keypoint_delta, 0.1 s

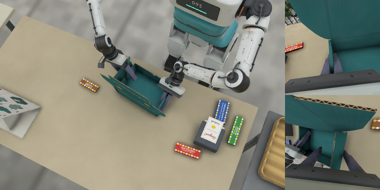R -182 1399 631, 34 91 -23, -76 41 51, 90. L -18 1471 459, -43 65 -63, -83 0 56, 9. Base. Camera 2275, -7 94 35, 100 7 0

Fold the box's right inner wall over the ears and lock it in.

R520501485488513509490497507 L504518500498488489491488494
